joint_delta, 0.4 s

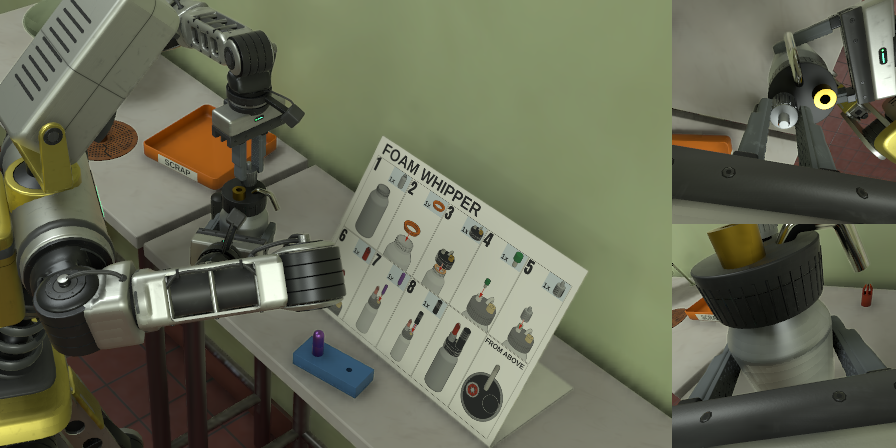R joints 102 15 -133 131 151 58 127, 354 99 107, 50 85 -19, 86 -51 0, 78. L joints 105 36 -79 111 109 -104 -166, 364 111 215, 0 0 -100, -91 -42 0, 24. Torso joints 425. Base. Camera -15 -1306 1262, 28 74 -62, 95 -31 5

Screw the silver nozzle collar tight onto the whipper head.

R499500500500499500501492 L500500500500500500498511 B500500500
